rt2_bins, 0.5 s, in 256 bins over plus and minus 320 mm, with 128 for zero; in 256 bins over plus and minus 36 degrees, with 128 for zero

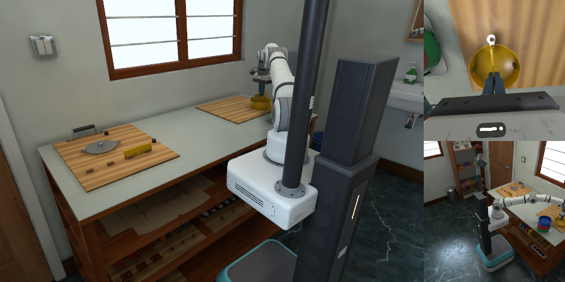R 639 -479 94, 0 0 -100, 100 6 0, 2. Base. Camera -453 713 541, 72 -54 -43, -60 -80 -1

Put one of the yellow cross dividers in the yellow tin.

0 128 128 120 128 128 128 255 128 128 128
